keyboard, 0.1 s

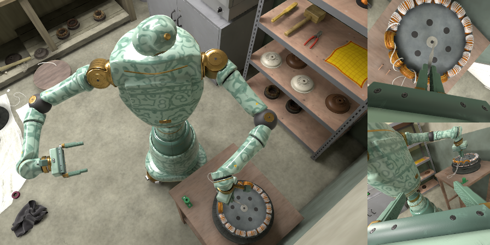R -482 1060 429, 94 18 29, 26 13 -96, 110. L 145 1214 285, 24 96 -15, -45 -3 -89, 7. Base. Camera 1380, -4 88 48, 100 5 0

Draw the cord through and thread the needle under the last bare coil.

L> a3 r19 w3 k1 j1 x7
